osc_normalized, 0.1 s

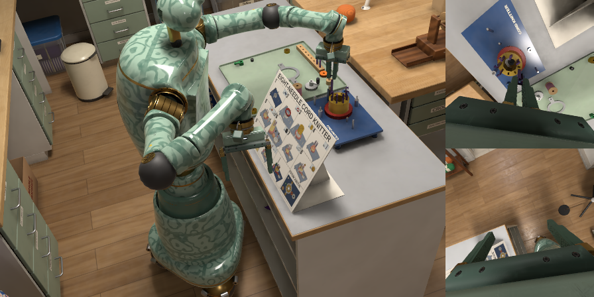R 345 -399 283, 10 -40 -91, -96 -26 1, 110. L 592 176 201, 0 0 -100, -94 34 0, 11. Base. Camera 512 -1316 1241, -18 71 -68, 98 13 -12

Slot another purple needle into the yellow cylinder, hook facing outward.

[0.000, 0.000, 0.000, 0.000, 0.000, 0.000, -1.00, -0.002, -0.001, -0.022, 0.000, 0.001, 0.007, 0.89, 0.000, 0.000, 0.000]
